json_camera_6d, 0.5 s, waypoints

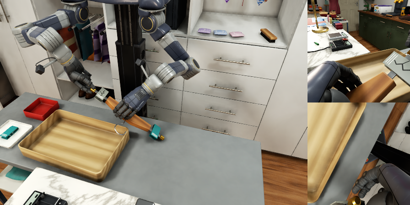R -254 -58 936, 78 60 17, -38 24 89, 26, tips 15 26 124, 24 67 126, 7 68 126, -10 40 66, -21 40 59. L -140 26 951, -61 51 61, 44 -43 79, 40, tips 15 -19 124, 21 -74 126, 4 -75 125, -12 -73 122, -28 -70 109. Base. Camera 743, 0 -79 -61
{"right": {"position": [-0.254, -0.058, 0.936], "rotation": [-0.496, 0.763, -0.415, -0.375, 0.242, 0.895], "gripper": 0.026, "thumb": [0.015, 0.026, 0.124], "index": [0.024, 0.067, 0.126], "middle": [0.007, 0.068, 0.126], "ring": [-0.010, 0.040, 0.066], "little": [-0.021, 0.040, 0.059]}, "left": {"position": [-0.140, 0.026, 0.951], "rotation": [-0.662, -0.748, -0.039, 0.439, -0.429, 0.790], "gripper": 0.040, "thumb": [0.015, -0.019, 0.124], "index": [0.021, -0.074, 0.126], "middle": [0.004, -0.075, 0.125], "ring": [-0.012, -0.073, 0.122], "little": [-0.028, -0.070, 0.109]}, "base": [0.000, 0.000, 0.000]}

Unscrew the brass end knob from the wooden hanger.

{"right": {"position": [-0.255, -0.055, 0.937], "rotation": [-0.483, 0.768, -0.421, -0.376, 0.253, 0.892], "gripper": 0.011, "thumb": [0.015, 0.036, 0.123], "index": [0.024, 0.060, 0.125], "middle": [0.007, 0.060, 0.125], "ring": [-0.010, 0.040, 0.065], "little": [-0.021, 0.040, 0.059]}, "left": {"position": [-0.140, 0.026, 0.950], "rotation": [-0.663, -0.748, -0.038, 0.439, -0.429, 0.789], "gripper": 0.025, "thumb": [0.017, -0.058, 0.110], "index": [0.020, -0.053, 0.120], "middle": [0.004, -0.062, 0.121], "ring": [-0.012, -0.068, 0.120], "little": [-0.028, -0.069, 0.109]}, "base": [0.000, 0.000, 0.000]}
